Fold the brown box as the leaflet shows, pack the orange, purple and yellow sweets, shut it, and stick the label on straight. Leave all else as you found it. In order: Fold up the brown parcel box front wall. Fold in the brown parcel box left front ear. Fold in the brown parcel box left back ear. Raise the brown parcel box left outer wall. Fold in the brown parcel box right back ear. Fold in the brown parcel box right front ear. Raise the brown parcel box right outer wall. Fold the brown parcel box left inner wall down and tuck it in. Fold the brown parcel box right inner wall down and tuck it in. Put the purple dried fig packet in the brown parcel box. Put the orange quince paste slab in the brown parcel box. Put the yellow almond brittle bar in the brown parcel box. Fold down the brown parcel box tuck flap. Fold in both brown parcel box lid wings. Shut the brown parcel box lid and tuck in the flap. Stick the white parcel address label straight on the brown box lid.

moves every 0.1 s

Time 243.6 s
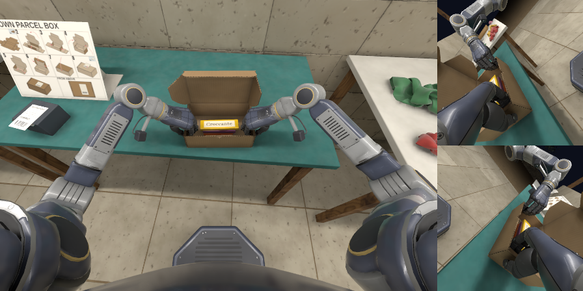C558 R530634348497598517400497499005t515535624i521555625m504555626r487555622l472555609e603598282 L470634347503598517400503501004t515464625i522445626m504444625r487445622l472445609e406610280 E500558

hold
R500499499
hold
hold
R501499499
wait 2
Rt501514495i499495498m501497498r500496498l501499500 Lt501485495i498510496m500502499r500502499l501502499
Rt500504499i500498500m500499500r500499500l500499500 Lt500496499i499503499m500501500r500501500l500501500
Rt500499500i500501500m500501500r500501500l500501500 Lt500501500i500499500m500499500r500499500l500499500
Rt500498500i500502500m500502500r500502500l500502500 Lt500502500i501498500m500498500r500498500l500498500
Rt500497500i500503500m500503500r500504500l501502499 Lt500503500i501497500m500496500r500496500l500496500
Rt500496500i500504500m500505500r500504500l500503500 Lt500504500i500495500m500495500r500496500l500495500
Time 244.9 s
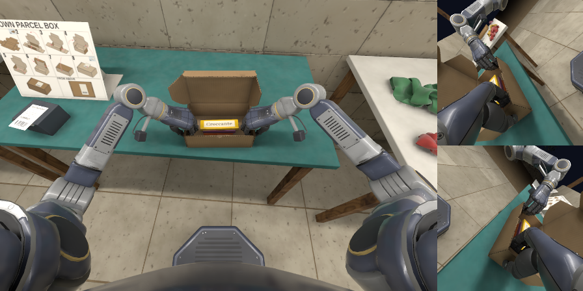C558 R530634348496598518400496500010t515533624i521558625m504558626r487558623l472557610e603598282 L470634347503598517400503500009t515467625i522443626m504442625r487442622l472443610e406610280 E500558

Rt500491500i500511500m500512499r501508499l500513500 Lt500510499i500486499m500489500r501492499l500488500
Rt500493500i500509500m500510499r501508499 L500499499t500507499i499489499m500492500r500492499l501491500
Rm500506500r500508499 Li499493499m500494500r500492500l501493500
Lt500501500i499499500l500496500
hold
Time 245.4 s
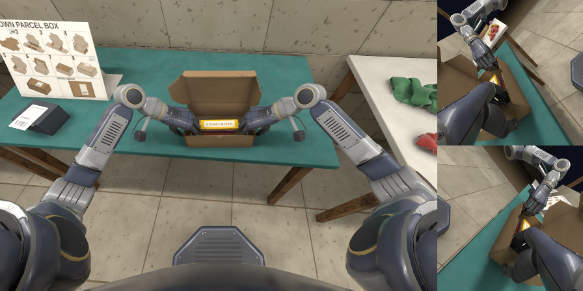C558 R530634348496598518400496500028t515525624i521568625m504569626r488568621l472570610e603598282 L469634347503598517400504500028t515475624i521431625m504432625r487432622l473431610e406610280 E500558

hold
R500497498 L500497499
R500490498 L500490498
R500482497 L500482496
R500474494 L500474493e493489507
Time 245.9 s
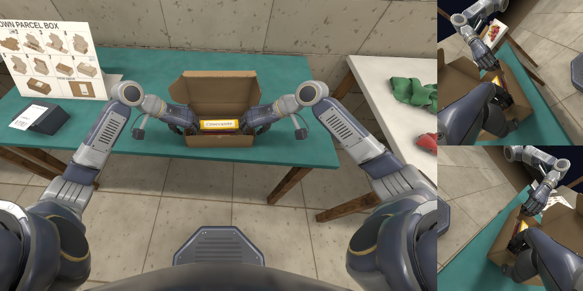C558 R530630347496598518400496500028t515525624i521568625m504568626r487569621l472570610e604597282 L469630347504598517400504500028t515475624i521431625m504432625r487431622l473429610e405609281 E500558

R502469491 L498470492500499500500e491487507
R509472491499502500500 L490472492499498500500
R519478494497504501500 L480478494497496499500
R532485498495506502500e512492490 L468485498495494498500
R540491502494507502500t500496500i500505500m500504500r500504500l500505500e512493488 L461491502494493497500t500505500i500495500m500495500r500495500l500495500
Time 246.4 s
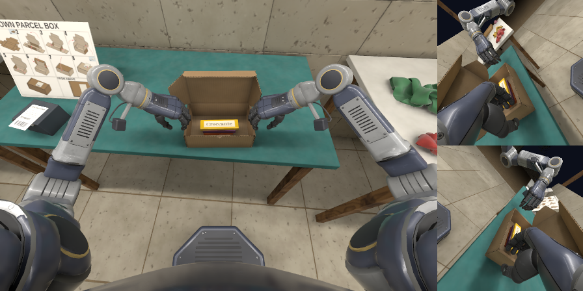C558 R536618344496599515400495504028t515525624i521568625m504568626r487569621l472570610e609592280 L463618344504599515400504495028t515475624i521431625m504432625r487431622l473429610e400604281 E500558

R538494504493507502500t500492500i500509500m500509500r500508500l500509500e509494490 L461494504493492497500t500508500i500492500m500491500r500492500l500491500
R532494505493508503500e506494494 L467494505493492498500m500492500
R524492509491510503500 L475493509492490498500
R517491513490513503500 L483491513490488497500r500498500
R511490516489513503500 L489490516489487496500
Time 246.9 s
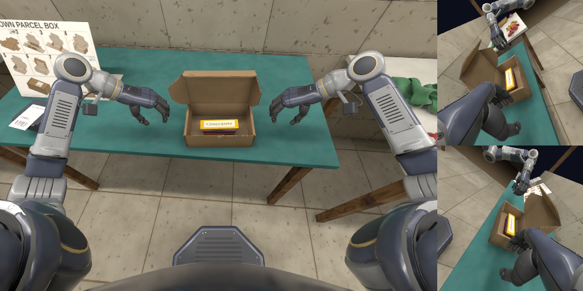C558 R554613348491600500403492524045t515517624i521577626m504577626r487577621l472579610e612588278 L445613348509600500403508475044t515483624i521424625m504423625r487423622l473421610e396600280 E500558

R507491517489514504500 L493491517489487496500
R505491517490514504500 L494491516489486496500
R505491516490513504500 L495491515489486496500
R505490516489513504500 L495490516490487496500
R504490516489514504500 L496491517490487496500
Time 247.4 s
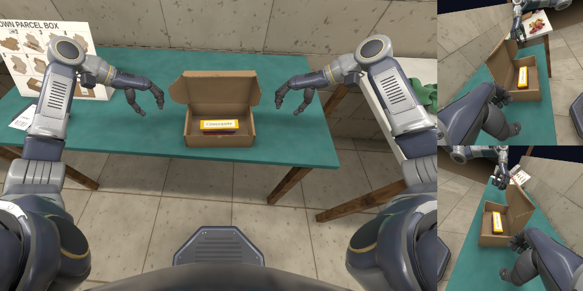C558 R557608357481597482413493550045t515517624i521577626m504577626r487577621l472579610e610583285 L442608357519597482414508450044t515483624i521424625m504423625r487423622l473421610e396594287 E500558

R502491517490514504500e496488514 L499491518490487496500
R498492518490513504500 L501492518490487497500
R494492518490512503500 L505492518490487497500e504486514
R492492518491512503500 L508492518490487496500
R490492519491513503500 L509492519490487496500
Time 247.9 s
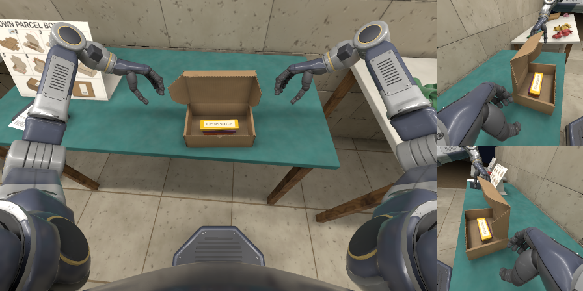C559 R555604367469590469428499570045t515517624i521577626m504577626r487577621l472579610e607577293 L444604367532590469429501429044t515483624i521424625m504423625r487423622l473421610e399588295 E500558

R489492520490513504500 L510492520490487496500
R490491521490513504500 L511492520490487496500
R490492519490513504500 L510492519490488497500
R491494515492511503500 L508493516492490497500
R494495511494508502500 L506495511495492498500
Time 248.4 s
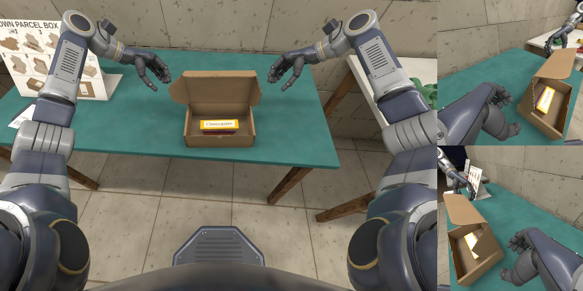C559 R550600376456581462445509583045t515517624i521577626m504577626r487577621l472579610e600573301 L450600376544581462445491417044t515483624i521424625m504423625r487423622l473421610e404582303 E500558

R497497505 L504497505497495499500
R499498500
hold
hold
hold
R498500499
